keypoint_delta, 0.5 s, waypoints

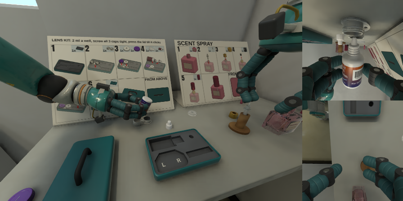R 228 86 181, 0 100 -1, -30 1 95, 32, tips 0 -25 145, 12 24 147, -12 24 147. L -28 151 274, 96 27 11, -11 0 99, 26, tips 0 22 145, 12 -21 147, -12 -21 146. Base. Head -14 26. Camera 216, 0 44 90, 100 0 0

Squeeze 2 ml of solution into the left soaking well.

R500500500501500496499500504t500499500i500500500m500500500 L500500500502500485498500514t500487496i500509497m500511497 E500499
